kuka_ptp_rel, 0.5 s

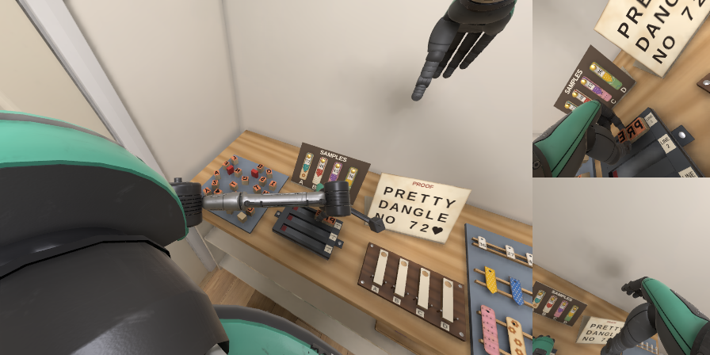R joints 110 11 -85 77 -109 86 -115, 552 52 1225, 0 0 -100, 100 0 0, 96, tips 15 -12 123, 21 106 124, 4 106 125, -13 107 122, -28 104 102. L joints 32 32 -56 106 7 -90 57, 448 132 844, -11 22 -97, -99 -12 8, 10, tips 15 -30 124, 16 -63 125, 7 -45 63, -10 -43 56, -22 -42 51. Torso joints 334. Base. Head 37 46. Camera 83 49 1389, 52 42 -74, 60 -80 -3

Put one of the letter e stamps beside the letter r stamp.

R: PTP_REL {A1 0.01, A2 0.05, A3 0.01, A4 0.10, A5 0.00, A6 0.02, A7 0.04}
L: PTP_REL {A1 -1.78, A2 0.82, A3 -1.82, A4 1.52, A5 -5.60, A6 1.84, A7 3.28}
L: GRIP(0.0)
L: SET_thumb({thumb_x -0.2, thumb_y 2.6, thumb_z 0.8})
L: SET_index({index_x -0.3, index_y -2.6, index_z 0.9})
